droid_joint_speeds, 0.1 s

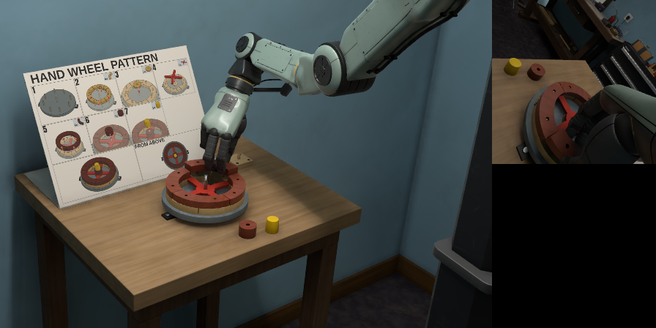R joints 2 36 48 33 -99 -128, 626 86 78, 13 5 -99, -56 83 -3, 23, tips 18 34 148, 30 76 149, 8 77 150, -13 51 67. Torso joints 839. Base. Camera -701 858 854, 75 -48 -45, -51 -86 6

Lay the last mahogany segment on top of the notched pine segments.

[0.00, 0.04, -0.15, -0.01, 0.09, -0.07, 0.93, 0.000, 0.000, 0.000, 0.000, 0.000, 0.000, 0.000, 0.000, 0.000, 0.000, 0.000, 0.000, 0.000, 0.000, 0.000, 0.00]
